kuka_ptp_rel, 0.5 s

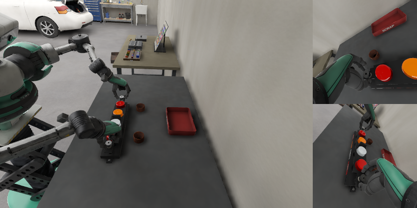R joints 110 60 -99 100 115 -56 -35, 530 -173 86, 1 0 -100, 37 93 0, 32, tips 15 23 124, 24 70 125, 6 70 125, -10 40 66, -21 39 59. L joints 114 52 -102 118 60 -83 90, 529 171 85, 0 0 -100, -93 -36 0, 32, tips 15 -23 124, 24 -70 125, 7 -70 125, -10 -40 66, -21 -40 59. Torso joints 200. Base. Camera 690 -605 596, 5 81 -58, 100 -2 5

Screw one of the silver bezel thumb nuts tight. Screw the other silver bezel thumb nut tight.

R: PTP_REL {A1 -4.51, A2 -14.73, A3 5.08, A4 -22.00, A5 11.51, A6 -28.31, A7 -44.03}
R: GRIP(16.9)
R: SET_thumb({thumb_x 0.0, thumb_y 8.4, thumb_z 0.3})
R: SET_index({index_x 0.0, index_y -8.0, index_z 0.0})
R: SET_middle({middle_x 0.0, middle_y -5.8, middle_z 0.1})
L: PTP_REL {A1 1.68, A2 -15.49, A3 -3.01, A4 -15.65, A5 14.40, A6 -20.11, A7 37.05}
L: GRIP(20.8)
L: SET_thumb({thumb_x 0.0, thumb_y -4.0, thumb_z 0.1})
L: SET_index({index_x -1.0, index_y 6.8, index_z 0.1})
L: SET_middle({middle_x 0.0, middle_y 5.8, middle_z 0.0})
L: SET_little({little_x -0.2, little_y 1.1, little_z 1.0})
